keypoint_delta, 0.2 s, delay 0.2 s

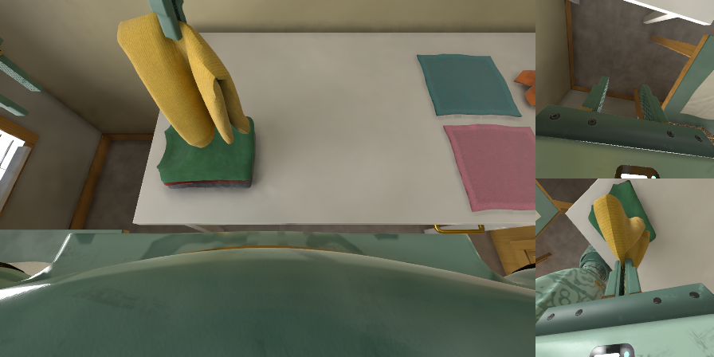R -116 162 269, -7 100 -3, 36 5 93, 4. L -479 308 291, -2 100 -1, 0 -1 -100, 52. Base. Head 0 69. Camera 1290, 0 93 36, 100 0 0

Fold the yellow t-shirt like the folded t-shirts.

R484499498488498509494499496 L500500500 B500500500
